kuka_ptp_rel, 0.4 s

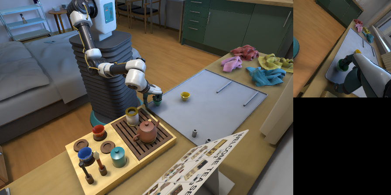R joints 37 23 79 57 -97 -64, 546 -295 49, 0 0 -100, 36 93 0, 59, tips 15 10 124, 23 84 126, 6 84 125, -10 40 66, -21 39 59. Torso joints 261. Base. Camera 868 -886 631, -40 66 -63, 87 49 -4

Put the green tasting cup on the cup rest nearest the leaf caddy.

PTP_REL {A1 0.97, A2 -1.93, A3 3.15, A4 -1.47, A5 -2.31, A6 3.36}
GRIP(58.6)
